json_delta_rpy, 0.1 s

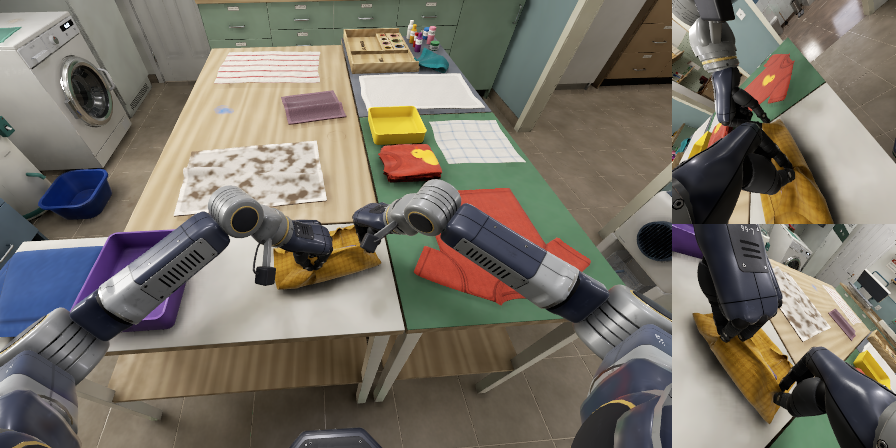R 512 -93 69, 0 0 -100, 82 57 0, 0, tips 15 39 125, 17 52 126, 7 45 63, -10 43 56, -22 42 51. L 466 23 66, 10 1 -99, -19 98 0, 0, tips 15 -38 125, 17 -50 125, 7 -45 63, -11 -43 56, -22 -42 51. Base. Camera 112 -4 620, 64 -3 -76, -5 -100 0

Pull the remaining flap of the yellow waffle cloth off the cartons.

{"right": {"position": {"x": -3.1, "y": -0.8, "z": 0.1}, "rotation": {"roll": 0.0, "pitch": -0.4, "yaw": 0.0}}, "left": {"position": {"x": -2.4, "y": 0.4, "z": -0.7}, "rotation": {"roll": 0.5, "pitch": -0.5, "yaw": 0.0}}}
